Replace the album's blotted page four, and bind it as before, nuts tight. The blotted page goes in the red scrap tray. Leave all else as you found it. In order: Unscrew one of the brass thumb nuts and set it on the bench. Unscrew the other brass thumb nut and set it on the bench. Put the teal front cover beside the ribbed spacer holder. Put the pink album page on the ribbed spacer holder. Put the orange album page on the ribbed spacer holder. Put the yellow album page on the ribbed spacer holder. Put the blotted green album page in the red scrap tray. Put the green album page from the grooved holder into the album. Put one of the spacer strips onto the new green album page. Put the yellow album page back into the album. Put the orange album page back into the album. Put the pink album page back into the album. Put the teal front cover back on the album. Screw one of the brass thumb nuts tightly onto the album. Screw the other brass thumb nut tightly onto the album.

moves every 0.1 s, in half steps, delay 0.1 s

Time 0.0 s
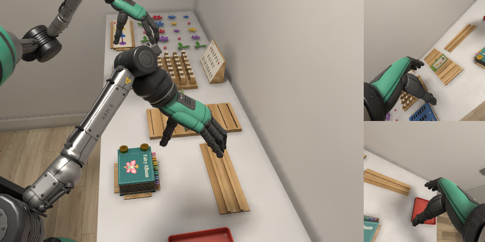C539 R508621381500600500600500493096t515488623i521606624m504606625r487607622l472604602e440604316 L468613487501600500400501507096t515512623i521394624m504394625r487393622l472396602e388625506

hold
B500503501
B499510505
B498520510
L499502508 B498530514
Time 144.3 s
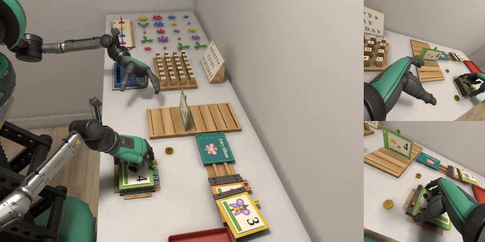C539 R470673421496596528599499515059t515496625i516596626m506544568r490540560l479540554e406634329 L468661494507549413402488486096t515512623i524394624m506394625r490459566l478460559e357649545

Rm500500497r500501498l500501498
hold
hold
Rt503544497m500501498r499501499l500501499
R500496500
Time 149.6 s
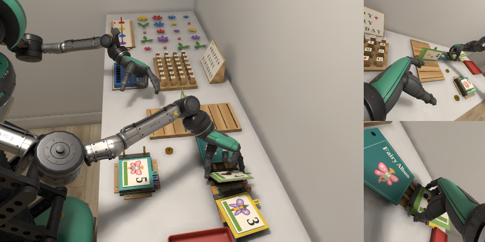C539 R534672409507589455599500516059t515497625i516597626m506545562r490543556l478541551e440625374 L468661494507549413402488486096t515512623i524394624m506394625r490459566l478460559e357649545

hold
R499500497
R500500494
R501500492e503492492
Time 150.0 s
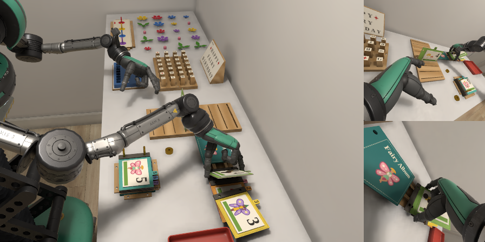C539 R534672409508588454599499516059t515497625i516597626m506545562r490543556l478541551e440625373 L468661494507549413402489486096t515512623i524394624m506394625r490459566l478460559e357649545

R501498490
R502496488
R500498489
R500498489502500501500
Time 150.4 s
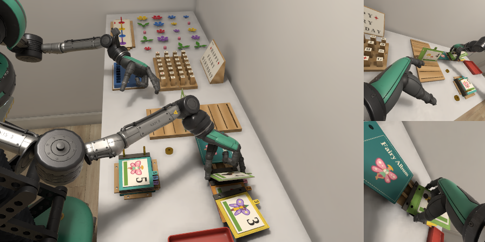C539 R534672407508588454599499515059t515497625i516597626m506545562r490543556l478541551e440624371 L468661494507549413402489486096t515512623i524394624m506394625r490459566l478460559e357649545

R501490485512500502500
R503482480524500504500t504544497
R504478478532500505500
R503478480532500505500
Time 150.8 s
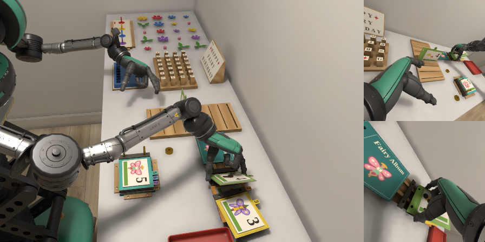C539 R535670404506593464599500515060t516497625i516597626m506545562r490543556l478541551e439624365 L468661494507549413402488486096t515512623i524394624m506394625r490459566l478460559e357649545

R503484486520500503500
hold
R499498502
hold
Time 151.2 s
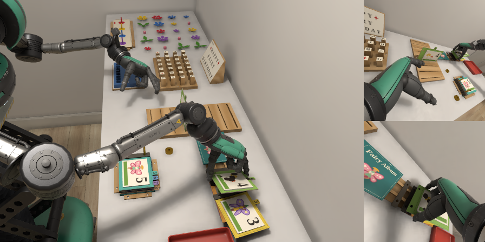C539 R535667402504597476599499516060t517496625i515597626m506545562r490543556l478541551e438624362 L468661494507549413402489486096t515512623i524394624m506394625r490459566l478460559e357649545

hold
Rt501544497
R496486492502500501500 L510498501t500490501i500506501m500506500
R493464478506500502500 L530500504498500499500t500485501i500511501m500512500
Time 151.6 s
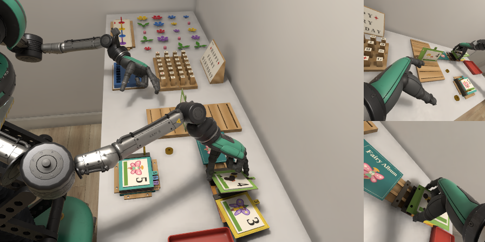C539 R535666402504597477599500516060t517496625i515597626m506545562r490543556l478541551e438623362 L469661494507549413402489486096t515510624i524395625m506395625r490459566l478460559e358649545

R485460448514500503500 L546500508t500485501i500512501m500512500
R472480412526500505500 L550500509501502498500t500488500i500512500m500512500
R461500382534500506500 L550500509501502498500t500487500i500512500m500512500
R457502375536500506500e430500399 L550500509t500486500i500512500m500512500
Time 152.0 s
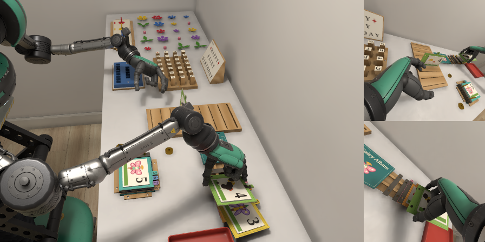C539 R529662385501600493599500516060t517496625i515597626m506545562r490543556l478541551e430624346 L479661497506548413401489487066t515492624i524412625m506411625r490459566l478460559e368650543

R457502375536500506500e430492411 L549502511501500498500t500486500i500512500m500512500
R457502376536500506500t500544497e431490425 L549502511t500489500i500512500m500512500
R459512382534500506500 L550504509499498497500i500512500m500512500
R462526387532500505500 L549504507t500500499i500502500m500501500
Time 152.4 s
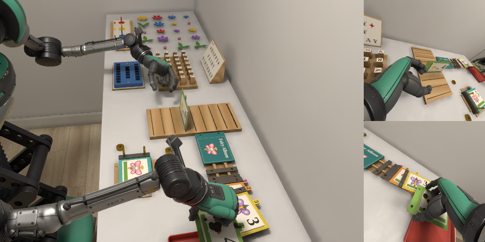C539 R520663360497598518599500516060t516497625i515597626m506545562r490543556l478541551e415622329 L490661499507548413401490487036t515477624i524427626m506426625r490459566l478460559e379651540

R472544416524500504500 L547506506t500494498i500503499m500503499r500500498l501500499
R487562459 L545504505t500499500i500502500m500503500r500501500l500501501
R496562494 L541508504t500497500i500504500m500504500l500501500
R497546503 L541508504t501494499i499505499m500505499r500500498l500500498
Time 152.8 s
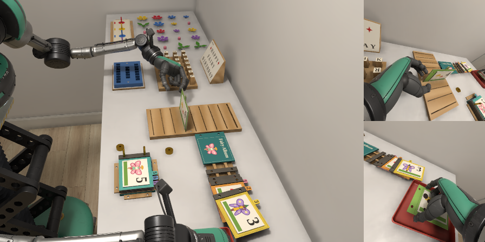C539 R516674350495596529599500516060t515497625i515597625m506545562r490543556l478541551e411625327 L500663500507548412401491487030t515475624i524430625m506430625r490460566l479461559e388650537

R498526499 L531510496t500501500i500501500m501500500r500500501l501500500
L516514484t500497500i500502500m500502500r500499500
Rt500522501i501478501 L503514484t499504501i501498501m500499501r500500502l500500502
Rt499500500i499500500 L501506492
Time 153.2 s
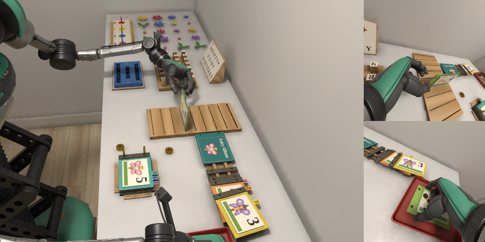C539 R516677349496596529599500516060t515496625i515597626m506545562r490543556l478541551e411626328 L504666498507548413401491486026t515473624i524432625m506431625r491460566l479461559e392650534

Rt500499500i500501500 L501500498t500503501
R499504502t500499500i500502500
Rt500499500i500501500
Rt500498500i500502500
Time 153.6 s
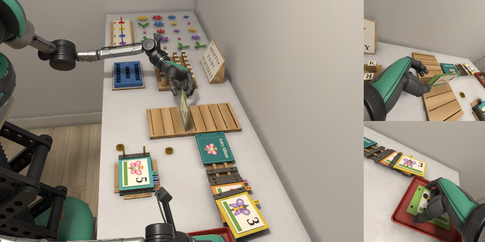C539 R516677349496596529599500516064t515493624i515600625m506545562r490543556l478541551e411626328 L504666498508548413401491486030t515476625i524431626m506431625r491460566l479461560e392650534

Rt500497500i500503500
Ri500503499
Rt499498499
hold
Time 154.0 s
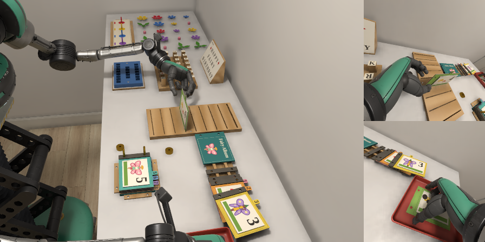C539 R516677350496596529599500516067t515491624i515600625m506545562r490543556l478541551e411627328 L504666498508548413401491486030t515476625i524431626m506431625r491460566l479461560e392650534

Ri500504499
hold
hold
R500476500t499501500i500503499 L503508480501500498500
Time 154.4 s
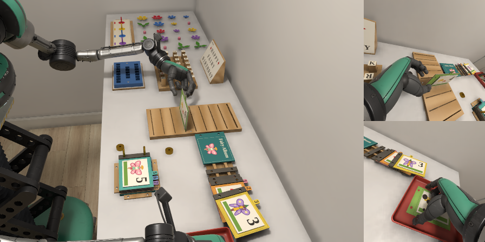C539 R516677350496596529599500516069t515490623i515603625m506545562r490543556l478541551e411627328 L504666498508548413401491486030t515476625i524431626m506431625r491460566l479461560e392650534

R497450503t500501500m500500501 L504518463501500496500
R484434520498500499500t500499500i500503499m500499505r500498504l501498503 L503518463
R466432541494502500500t501497500i500501500m500499506r500499503l500498505 L501514473t500496500i500504500m500503500
R452438557490502499500m500500506r500498507l500499504 L501508485t500494500i500506500m500505500
